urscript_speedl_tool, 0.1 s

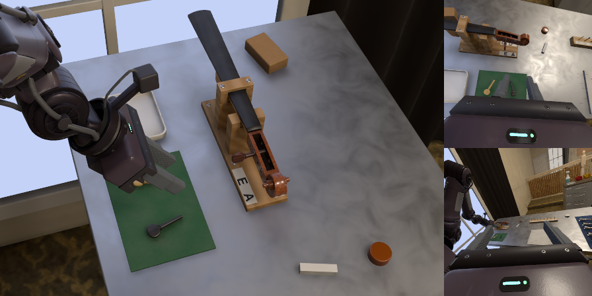R -232 442 -109, 75 9 66, 63 23 -74, 110. L -31 687 479, 60 79 12, 31 -9 -95, 37. Camera 832, 4 80 60, 100 -6 0

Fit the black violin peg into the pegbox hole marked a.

speedl(in_tool([0.000, 0.000, 0.000, 0.00, 0.00, 0.00]), a=5) # right
rq_move(0) # right
speedl(in_tool([-0.088, -0.047, 0.063, 0.38, 0.02, -0.33]), a=5) # left
rq_move(170) # left
